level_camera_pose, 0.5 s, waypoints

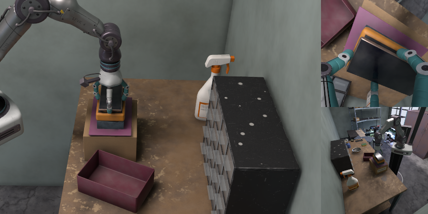R -107 858 1144, 0 100 0, -2 0 100, 78, tips 0 -44 123, 40 23 123, -39 23 123. Camera 1056, 4 61 80, 100 -6 0
R473714536500600500498500600078t500500500i500500500m500500500

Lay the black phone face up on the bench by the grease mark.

R470708557500600500498500600063t500515498i475487495m525486495
